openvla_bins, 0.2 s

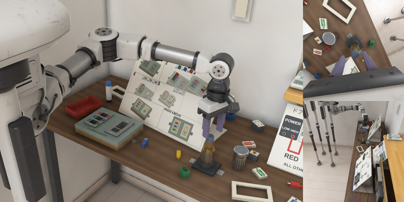R 196 95 1083, -2 87 49, -80 28 -53, 52. Base. Camera 1459, 2 -87 -49

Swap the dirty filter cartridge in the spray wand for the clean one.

124 145 137 128 128 129 119 128 128 128
